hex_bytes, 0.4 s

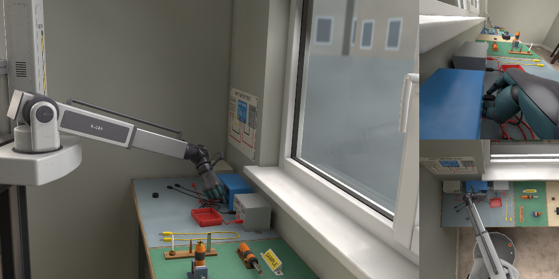R 84 639 1733, 54 84 -4, -6 0 -100, 3, tips 14 35 116, 15 69 123, 6 36 87, -8 32 78, -18 32 70. Base. Camera 678, 1 22 98, 100 -4 0

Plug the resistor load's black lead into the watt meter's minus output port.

76189E7899BF801541BFF83581C7FF800800800800800800800800800800800800800800800
